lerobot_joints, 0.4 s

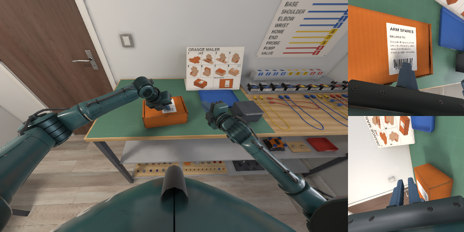R joints 14 36 -30 120 1 -36 130, 542 -145 999, 92 35 -17, -18 -3 -98, 11. L joints 67 28 -71 91 60 -65 58, 573 34 954, 41 -38 -83, -11 -92 37, 0. Torso joints 424. Base. Head 0 45. Camera 111 0 1354, 71 0 -71, 0 -100 0
{"right_j1.pos": 14.0, "right_j2.pos": 36.2, "right_j3.pos": -30.1, "right_j4.pos": 119.6, "right_j5.pos": 1.5, "right_j6.pos": -35.9, "right_j7.pos": 129.6, "right_grip.pos": 10, "left_j1.pos": 66.8, "left_j2.pos": 27.5, "left_j3.pos": -70.7, "left_j4.pos": 90.5, "left_j5.pos": 59.9, "left_j6.pos": -65.1, "left_j7.pos": 58.4, "left_grip.pos": 0, "t1.pos": 423.7, "forward.pos": 0.0, "left.pos": 0.0, "turn_left.pos": 0.0, "pan.pos": 0.1, "tilt.pos": 45.0}

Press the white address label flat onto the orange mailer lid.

{"right_j1.pos": 14.1, "right_j2.pos": 36.1, "right_j3.pos": -30.1, "right_j4.pos": 119.7, "right_j5.pos": 1.5, "right_j6.pos": -36.2, "right_j7.pos": 129.5, "right_grip.pos": 47, "left_j1.pos": 68.0, "left_j2.pos": 27.6, "left_j3.pos": -70.0, "left_j4.pos": 91.2, "left_j5.pos": 60.8, "left_j6.pos": -66.6, "left_j7.pos": 58.6, "left_grip.pos": 36, "t1.pos": 423.8, "forward.pos": 0.2, "left.pos": -0.1, "turn_left.pos": 0.0, "pan.pos": 0.1, "tilt.pos": 44.9}
